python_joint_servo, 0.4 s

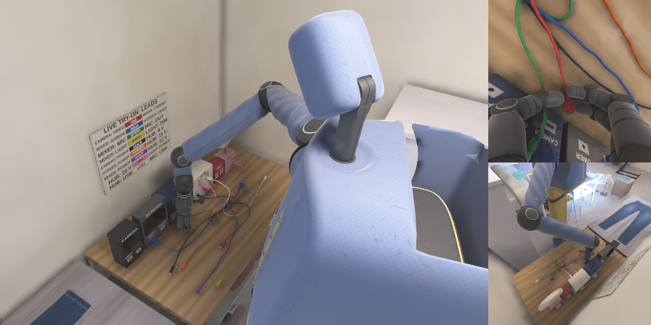R joints 58 64 -93 100 -58 -20 10, 605 -479 22, 4 0 -100, -36 93 -1, 9, tips 0 -20 159, 15 4 160, -15 19 161. Torso joints 913. Base. Camera 96 514 1234, 19 -76 -61, -96 -28 4
arm.servo_j([1.019, 1.118, -1.627, 1.752, -1.018, -0.348, 0.171])
arm.gripper.move(0.009)
arm.move_thumb(0.000, -0.020, 0.159)
arm.move_index(0.015, 0.004, 0.160)
arm.move_middle(-0.015, 0.019, 0.161)
torso.move(0.913)
base.move(0.000, 0.000, 0.000)

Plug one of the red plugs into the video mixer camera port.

arm.servo_j([1.026, 1.124, -1.621, 1.763, -1.034, -0.345, 0.179])
arm.gripper.move(0.000)
arm.move_thumb(0.000, -0.016, 0.157)
arm.move_index(0.015, 0.003, 0.159)
arm.move_middle(-0.015, 0.014, 0.159)
